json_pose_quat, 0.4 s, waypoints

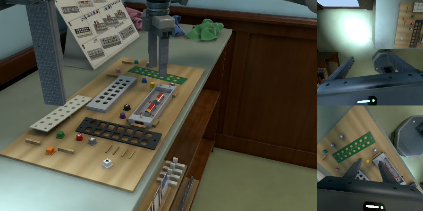R 531 -396 74, 0 0 -100, -56 83 0, 66. L 540 260 284, 0 0 -100, 0 -100 0, 128. Base. Camera 358 489 459, 16 -85 -50, -98 -19 1
{"right": {"position": [0.531, -0.396, 0.074], "rotation": [0.001, 0.294, -0.956, -0.002], "gripper": 0.066}, "left": {"position": [0.540, 0.260, 0.284], "rotation": [0.001, -1.000, 0.000, 0.001], "gripper": 0.128}, "base": [0.000, 0.000, 0.000]}

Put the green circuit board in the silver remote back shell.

{"right": {"position": [0.539, -0.430, 0.074], "rotation": [-0.002, 0.669, -0.743, 0.002]}, "left": {"position": [0.540, 0.260, 0.283], "rotation": [0.000, -1.000, 0.000, 0.001]}}
